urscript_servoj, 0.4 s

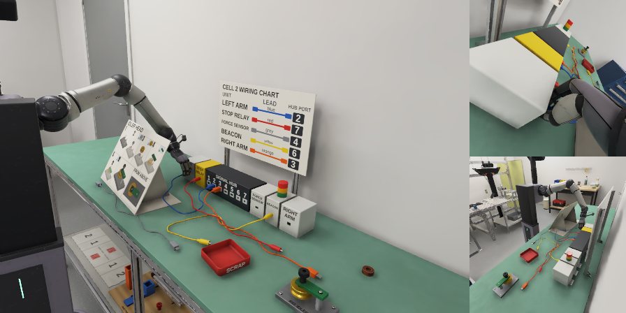R joints 138 59 -56 78 -46 -42 145, 82 -664 48, 0 -23 -97, -100 -8 2, 11, tips 8 28 103, 15 51 105, 3 53 105, -10 51 102. Torso joints 823. Base. Camera -1161 -114 585, 79 -52 -32, -53 -84 4
servoj([2.4130, 1.0345, -0.9754, 1.3701, -0.8100, -0.7246, 2.5228])
rq_move(219)
set_thumb([0.008, 0.028, 0.103])
set_index([0.015, 0.051, 0.105])
set_middle([0.003, 0.053, 0.105])
set_ring([-0.010, 0.051, 0.102])
set_torso([0.823])
set_base([0.000, 0.000, 0.0000])

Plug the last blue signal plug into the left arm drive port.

servoj([2.4081, 1.0156, -0.9809, 1.4024, -0.8124, -0.6997, 2.5408])
rq_move(255)
set_thumb([0.015, 0.051, 0.094])
set_index([0.017, 0.035, 0.099])
set_middle([0.004, 0.047, 0.103])
set_ring([-0.010, 0.049, 0.101])
